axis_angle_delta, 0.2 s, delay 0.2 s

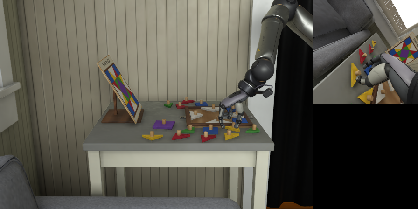R 433 40 41, 0 0 -100, 97 24 0, 16, tips 13 20 104, 13 59 106, 5 36 62, -9 34 55. Base. Camera 363 1117 406, 27 -93 -27, -96 -27 -2

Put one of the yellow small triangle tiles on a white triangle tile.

position: 0.1 0.0 -1.1; rotation: -0.35 0.74 0.57 0.1; gripper: 1.1; thumb: 0.0 0.3 0.0; index: 0.0 -0.5 0.0; middle: 0.0 0.0 0.0; ring: 0.0 0.0 0.0
